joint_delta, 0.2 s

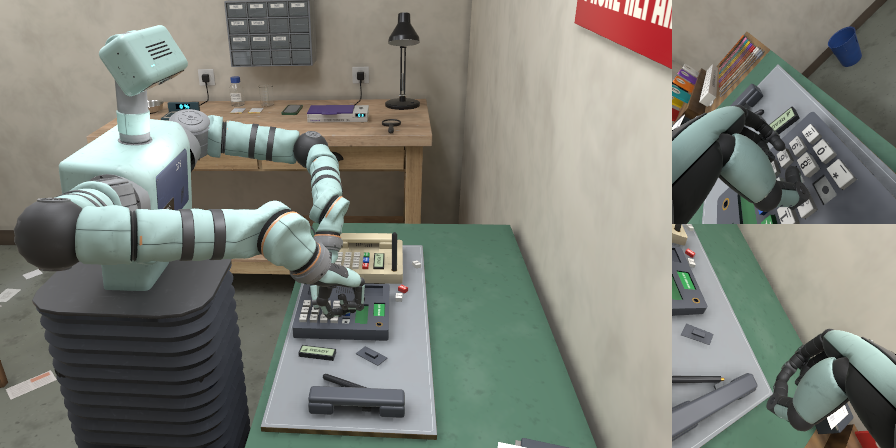R joints 105 99 -102 108 117 -49 15, 496 -360 215, 0 0 -100, 91 42 0, 0, tips 15 33 90, 16 42 91, 6 37 57. L joints 82 29 -78 93 104 -54 2, 416 -95 65, -5 0 -100, -2 100 0, 13, tips 14 -22 91, 14 -57 92, 6 -36 62. Torso joints 259. Base. Camera 578 -1141 756, -10 90 -43, 99 10 -3

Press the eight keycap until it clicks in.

Rt500502499i500498499m500500499 L495498497501492505501494t500496500i501505500m500500500 B500500500
